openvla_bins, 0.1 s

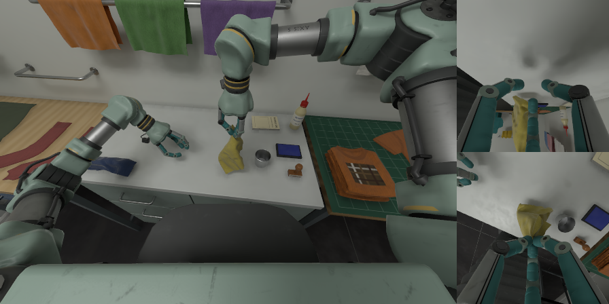R 20 -65 490, 0 62 79, 99 12 -9, 1, tips 0 -9 147, 6 5 147, -7 4 147. L -196 -14 643, 59 54 60, -34 -51 79, 34, tips 0 25 147, 22 -12 146, -22 -12 147. Base. Head 0 52. Camera 973, 0 -62 -79

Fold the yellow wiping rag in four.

128 128 128 128 128 128 18 128 128 128 128 128 128 128 128 128 128 128 128 128 128 128 62 128 128 128 128 128 128 128 128 128 128 128 128 128 128
